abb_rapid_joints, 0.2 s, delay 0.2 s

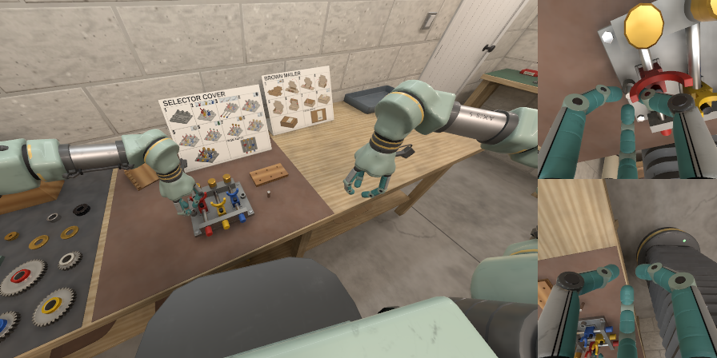R joints 105 70 -96 126 -119 115 46, 374 -340 989, 0 0 -100, -88 47 0, 24, tips 0 -20 147, 17 10 147, -17 10 147. L joints 97 34 -110 101 -113 87 -27, 498 167 882, 0 0 -100, 38 -92 0, 16, tips 0 17 147, 14 -8 146, -14 -7 146. Torso joints 344. Base. Head -12 46. Camera 104 -19 1379, 67 -15 -72, -21 -98 0
T_ROB_R: MoveAbsJ [104.7,70.2,-95.5,125.7,-119.3,114.7,45.8], vmax, fine, tool0;
T_ROB_R: g_MoveTo 23.9;
T_ROB_R: Set_thumb [0.0,-20.1,146.9];
T_ROB_R: Set_index [17.3,10.3,147.0];
T_ROB_R: Set_middle [-17.1,9.7,147.0];
T_ROB_L: MoveAbsJ [97.2,34.3,-109.8,101.5,-113.0,87.2,-27.2], vmax, fine, tool0;
T_ROB_L: g_MoveTo 16.5;
T_ROB_L: Set_thumb [0.0,16.7,146.5];
T_ROB_L: Set_index [14.3,-7.7,146.2];
T_ROB_L: Set_middle [-13.9,-7.5,146.1];
Set_torso [344.3];
Set_base [0.0,0.0,0.0];
Set_head [-12.3,46.2];

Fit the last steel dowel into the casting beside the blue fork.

T_ROB_R: MoveAbsJ [96.3,53.4,-93.0,118.2,-121.1,109.3,62.9], vmax, fine, tool0;
T_ROB_R: g_MoveTo 24.2;
T_ROB_R: Set_thumb [0.0,-20.4,146.9];
T_ROB_R: Set_index [17.4,10.4,147.0];
T_ROB_R: Set_middle [-17.2,9.7,147.0];
T_ROB_L: MoveAbsJ [103.4,42.0,-107.7,107.5,-111.6,94.4,-12.0], vmax, fine, tool0;
T_ROB_L: g_MoveTo 17.3;
T_ROB_L: Set_thumb [0.0,16.4,146.1];
T_ROB_L: Set_index [14.7,-7.6,146.6];
T_ROB_L: Set_middle [-15.0,-8.5,146.1];
Set_base [-0.1,0.1,0.0];
